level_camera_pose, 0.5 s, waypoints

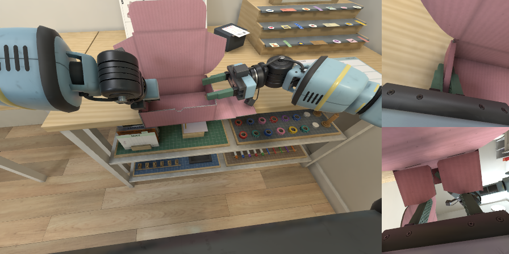R 53 288 361, -97 17 -16, 16 0 -99, 59. L -149 331 360, -9 80 59, 99 1 14, 10. Base. Camera 1162, 0 80 60, 100 0 0
R513572340403517484516500401059 L463583340491580559599501514010 B500500500

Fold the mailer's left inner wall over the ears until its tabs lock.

R514574340403517484516500401060 L463587340491580559599501514009
